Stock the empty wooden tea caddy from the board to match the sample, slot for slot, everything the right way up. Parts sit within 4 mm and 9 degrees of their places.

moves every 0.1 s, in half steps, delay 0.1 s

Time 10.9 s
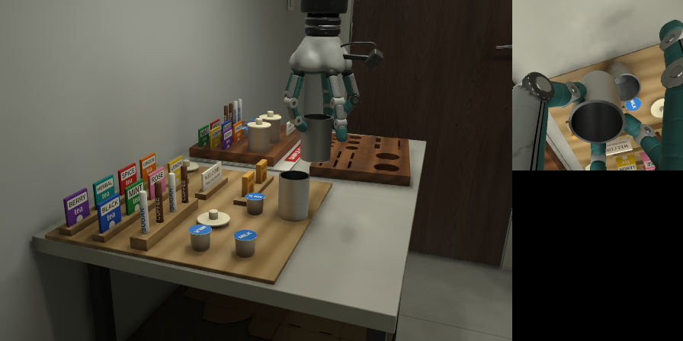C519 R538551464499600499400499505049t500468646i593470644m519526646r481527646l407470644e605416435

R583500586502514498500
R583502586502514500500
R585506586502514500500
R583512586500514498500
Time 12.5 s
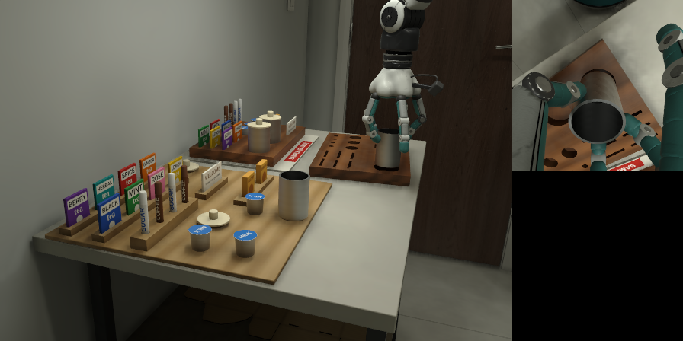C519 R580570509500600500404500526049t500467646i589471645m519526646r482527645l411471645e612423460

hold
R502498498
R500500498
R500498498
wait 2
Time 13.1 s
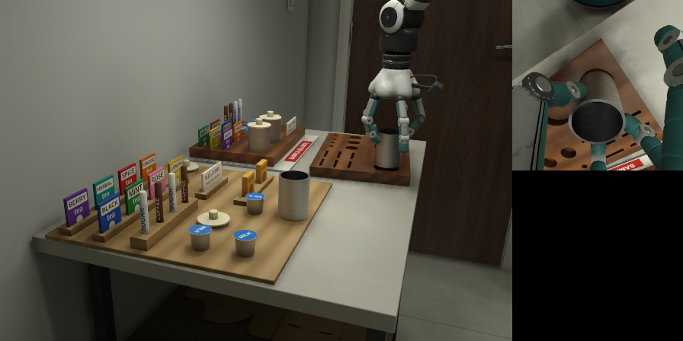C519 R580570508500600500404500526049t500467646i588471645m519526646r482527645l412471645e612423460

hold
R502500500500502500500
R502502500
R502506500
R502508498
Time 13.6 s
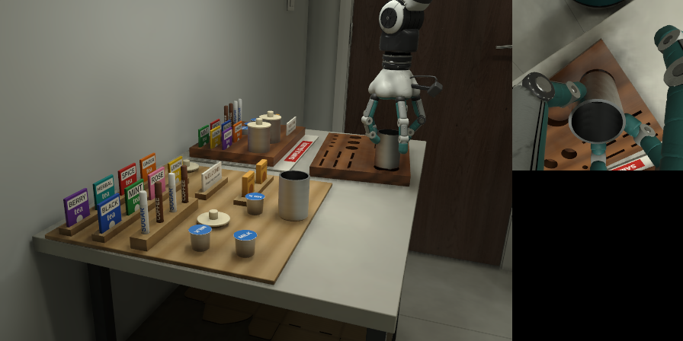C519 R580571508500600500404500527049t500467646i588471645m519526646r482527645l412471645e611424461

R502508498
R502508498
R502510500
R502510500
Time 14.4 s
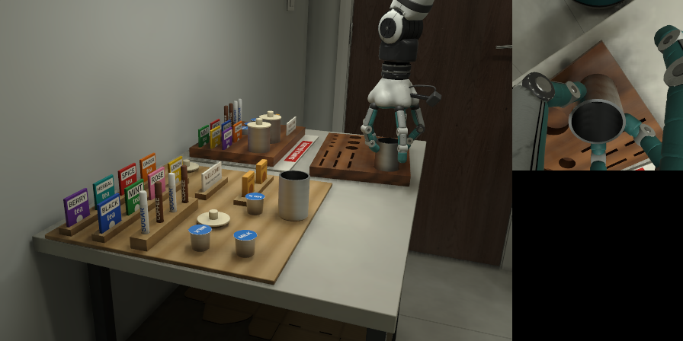C519 R580576508500600500404500527049t500467646i588471645m519526646r482527645l412471645e610426464

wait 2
R502498498t500510497m495494498r506493497
R500500498t500504499m498498499r502497499
Rt500499500m500501500r499500500
R502498498
Rt500499500m501501500r500501500
R502494500t500499500r500501500
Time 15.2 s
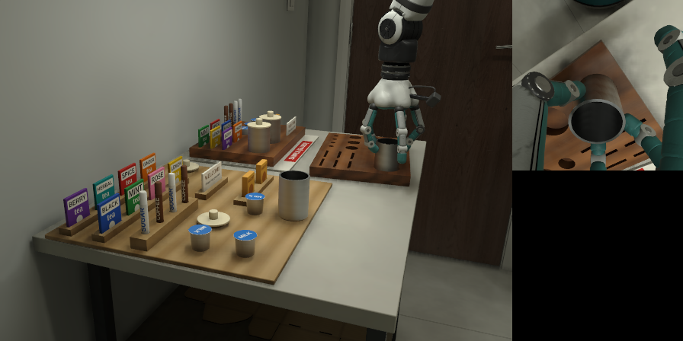C519 R580576508500600500404500527052t500466646i588471645m520528646r480528646l412471645e610426464

R502470500t500497500i503499499m502502500r499502500l497499499
R502448500t500492500i509497496m504505500r496505500l491497496
R502460498t500493500i515495491m504506500r495505500l485495491
R502486498i516495490l484495490
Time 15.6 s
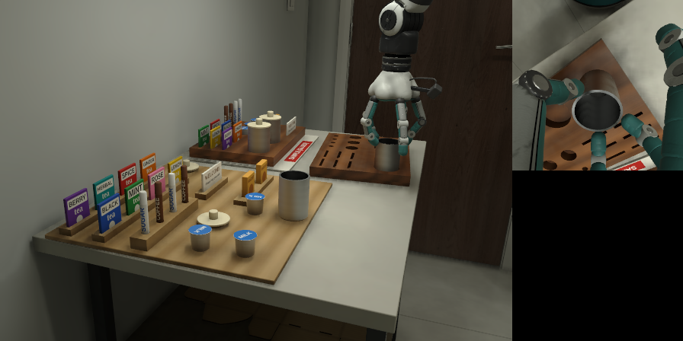C519 R580569509500600500404500527060t500461646i593469643m522530646r478531646l406469643e613423459

Ri515496490l485496490
Ri511497492l489497492
hold
Ri503499497l497499497
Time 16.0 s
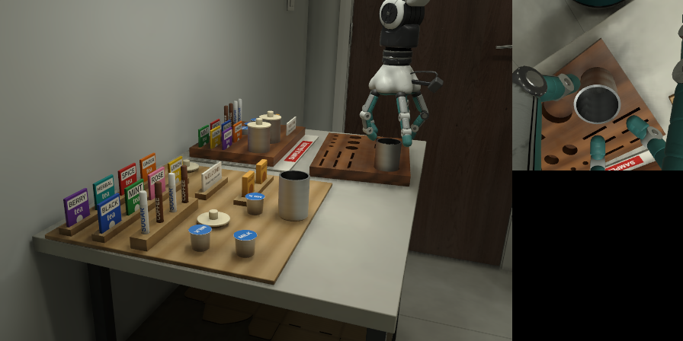C519 R580568508500600500404500527068t500458646i611464631m524534646r475534646l389464631e613423459

R495494490t500503500m499498500r501498500
R482486475500502500500t500505500m497495500r503495500
R464484453500504500500m495493500r505493500
R447486432500508500500t500505500m498497500r502497500
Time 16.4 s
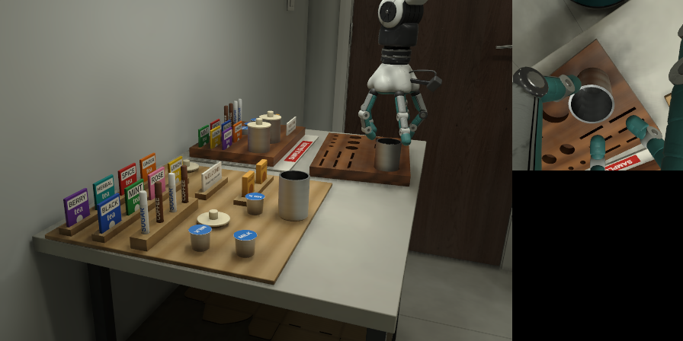C519 R577567505501600500404500528062t500461646i610464632m523532646r477532646l390464632e611421456

R432492417500510500500t500505500m498497500r502497500
R425496407498512500500t500501500m500500501r500501500
R423498405498514500500t500503499i502499498m498497500r502497500l498499498
R423498405500516502500t500501500i503499497m500500501r500500501l497499497
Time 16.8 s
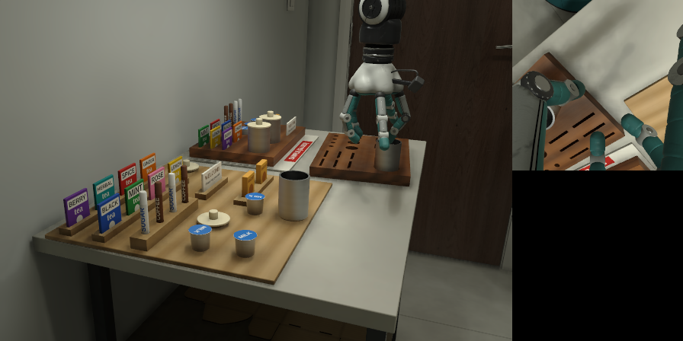C519 R562565486501600500407501536054t500465646i610464632m521529646r479529646l390464632e605420447

R423498403500516502500t500501500m500499500
R423498403498518502500t500505499i501500499m497496499r502497499l499500499
R423498405498518502500t500500501i502499498m499499500r501499500l497499497
R423500405498518502500t500502499m498497499r502497499l498499498
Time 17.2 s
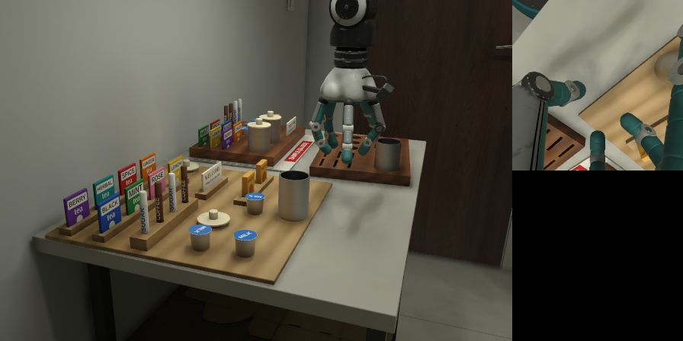C519 R544565465501600500412501548049t500468646i610464632m519526646r480527646l390464632e597421437

R421500406498518502500t500498501i504499496m501501501r500500501l496499496
R421502406498518502500i503499497m501501500
R423506405498516500500l497499497
R423508405498516500500l497499497
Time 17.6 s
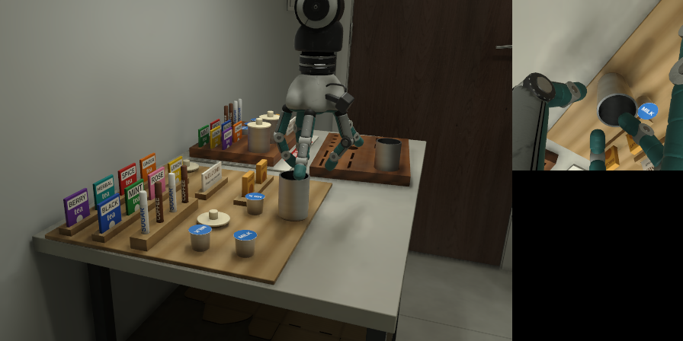C519 R527566444500600500420500559049t500467647i611464631m519526647r481527647l389464631e588425428

R423512407500516502500
R425518409500514502500
R434526419498510502500
R445534434498506502500
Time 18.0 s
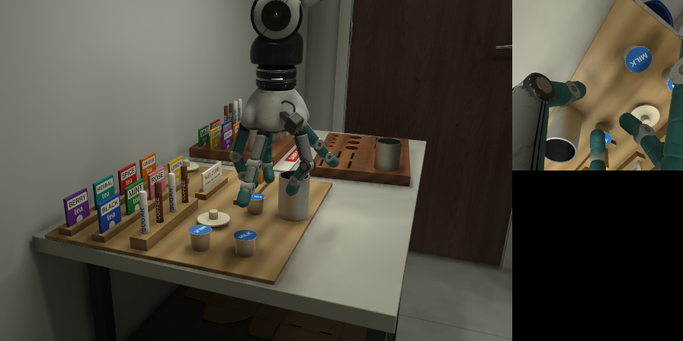C519 R509570423501600501427500568050t500467647i611464631m520527646r481527647l388464630e577433419

R463538455498504502500
R482536477
R495524492
hold
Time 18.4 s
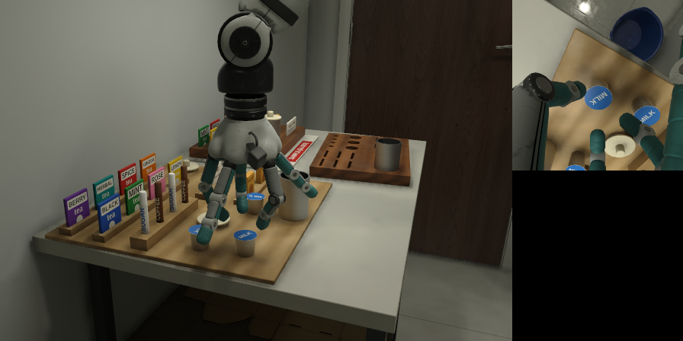C519 R502578415500600500429500570050t500467647i611464631m520527646r481527647l388464630e571440416

R502500502
R502498502
hold
hold
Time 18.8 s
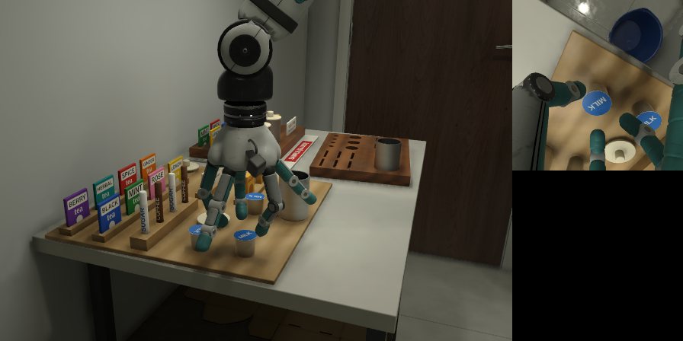C519 R502579414500600500428500570050t500467647i611464631m520527646r481527647l388464630e571440416

hold
R502496504
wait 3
R502518502t500504500m498498500r503496500l499499499
R502536502t500505500m497497500r504495500
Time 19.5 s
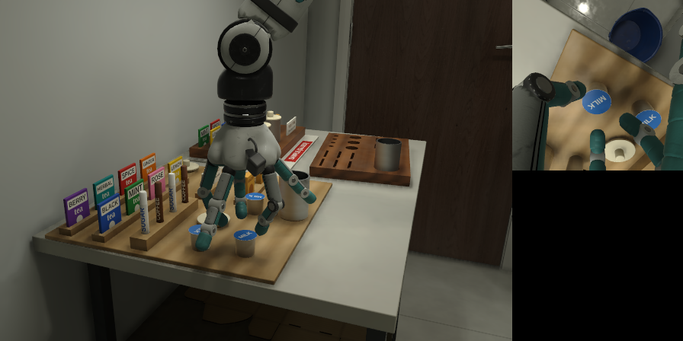C519 R502579415500600500428500570050t500467647i611464631m520527646r481527647l388464630e570441417

R502534502t500505500m497497500
R502518500t500505500m497496500r504495499l499500499
R504506500t500505500m497496500r504495499
Rt500505500m498496500r503495500
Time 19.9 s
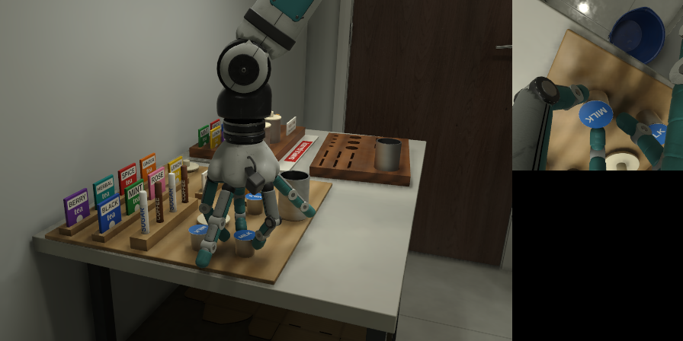C519 R502585415500600500428500570038t500473647i611464631m516523646r485521647l388463630e568444416

R502498502t500505500m497496500r503496500
Rt500505500m497496500r503496500
Rt500500499m497496500r500500499
Rt500499499m497496500
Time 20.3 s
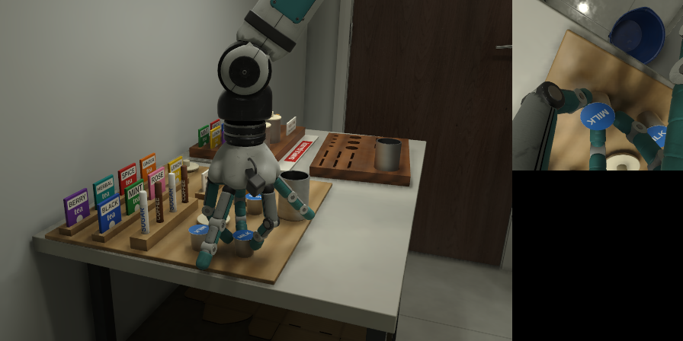C519 R502585415500600500428500570029t500478647i611464631m514519647r487518647l389464631e568445417

Rt500505498i501500499m499498499r502496498
Rt500509497i499500501m498497498r504494498l501500500
Ri496501503m499498498l504501503
Rt500506498i495502504l505502504
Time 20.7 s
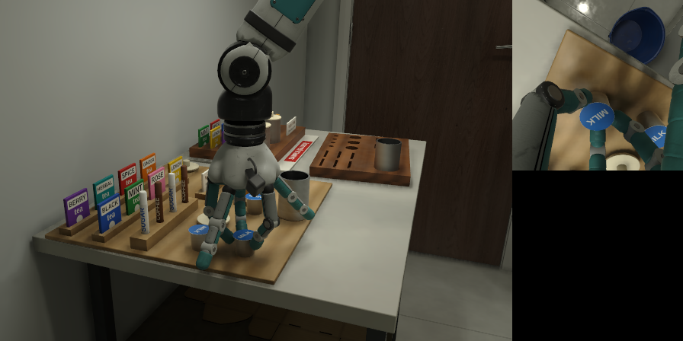C519 R502585415500600500428500570028t500478647i610464632m513518647r488518647l391464632e568445417

R502494502i495502504m498497498l503501502
R504476504i494502505
R507452510i494502505l498499499
R516432529500498500500
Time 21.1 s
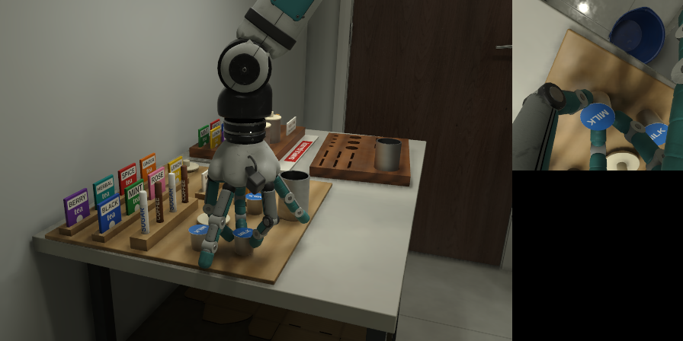C519 R502582415500600500428500570027t500478647i604466637m513518646r488518647l399467639e570441417

R526422554t500506497i499500501r502493497
R538428579500496500500i501500499l499500499
R547442595500494500500t500507497r503493497l501501501
R552456604500492498500m497496498l503501502
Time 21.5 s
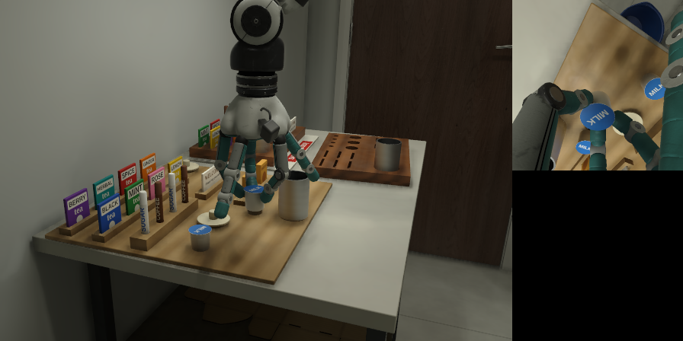C519 R509567429499600500427500568027t500478647i601467639m513518646r487518647l397466637e581430424

R552466608502490498500i501500500r504492496l505502503
R554476610502490500500i501499499l503501502
R554482610500490500500l504501503
R554486610500488500500i499500500l505502503
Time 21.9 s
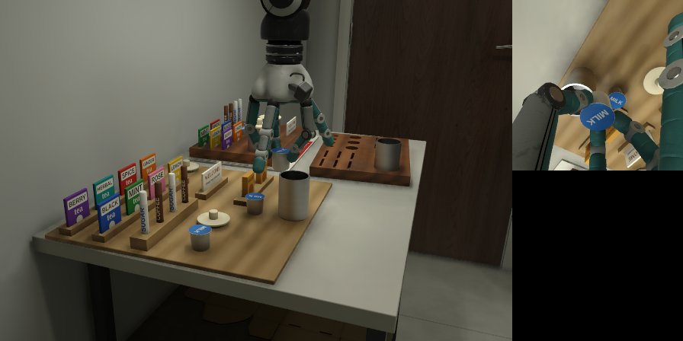C519 R520560453500600500422500562027t500478647i600468640m513518646r488517647l401468640e590425434

R554488612502488500500i497501502m498496498l504501502
R554492612502488498500i496501502l500500499
R554494612502488498500i495502503l501500500
R554496612500488500500i497501502l504501502
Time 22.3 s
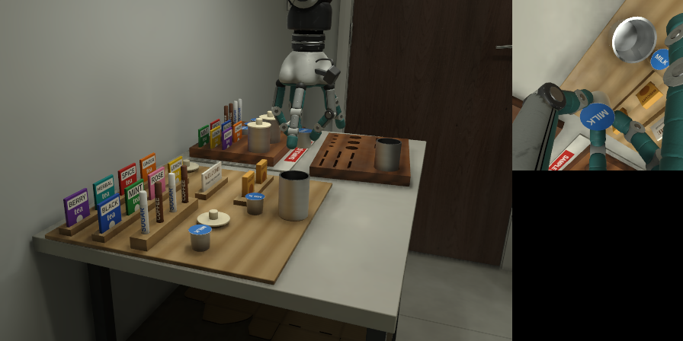C519 R532558477500600500416500555027t500478647i597468642m513517646r488517647l404469642e596424444

R554498610500486500500i496501502l506502503
R554500610502486500500
R554502610502488500500i499501501l503501502
R554504610502488500500i498501501l502501501
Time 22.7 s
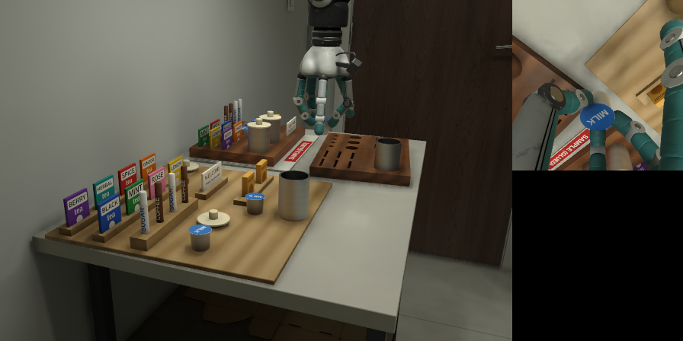C519 R543558502500600499411500546027t500478647i592470644m513517646r488517647l409470644e600426455

R552506610502488500500
R552508610502488500500i500500499r503492496
R554512610502490500500i500500499
R554516610502490500500i499500500
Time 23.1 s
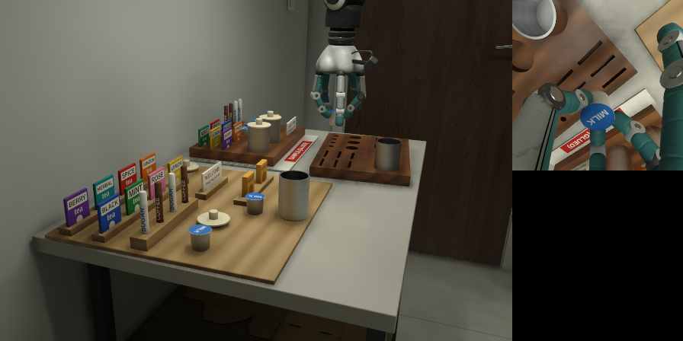C519 R555560526500600499407500538027t500478647i591470644m513517646r488517647l411471645e603432467

R552522608500490500500i497501501
R550532603500492500500
R547540595502494500500
R540550577
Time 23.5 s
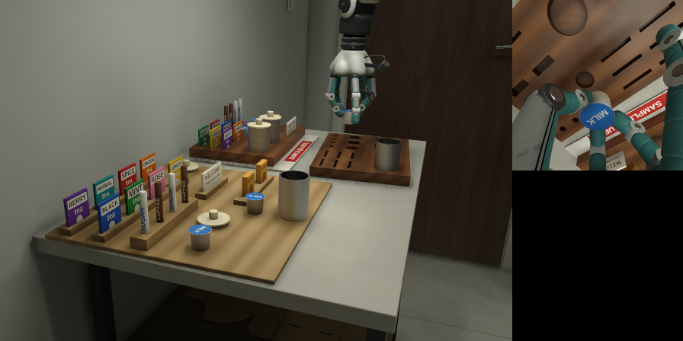C519 R566567550500600499405500531027t500478647i589471645m513517646r488517647l411471645e606444481

R528554554502498500500
R514548527
R505536508
R502518500
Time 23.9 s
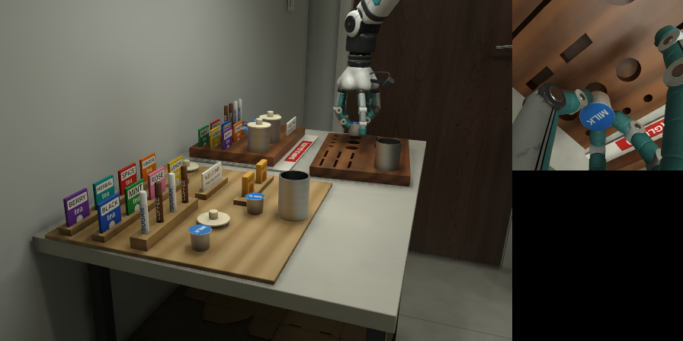C519 R571578561500600499404500530027t500478647i589471645m513517646r488517647l411471645e606454488

R502504498502500500500
hold
hold
Rm498497499r503492496
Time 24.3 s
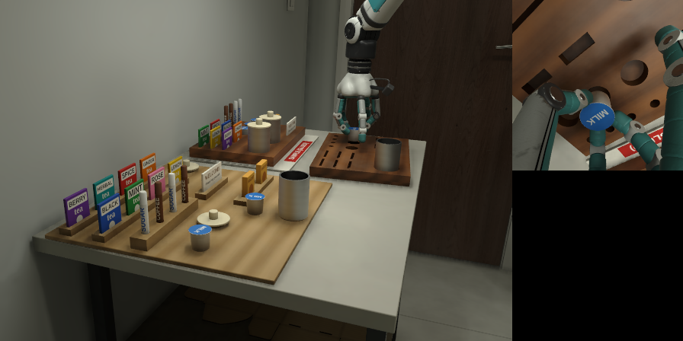C519 R571580561500600500404500530027t500478647i589471645m513517646r488517647l411471645e606454488

hold
R500496496
R500496494
hold
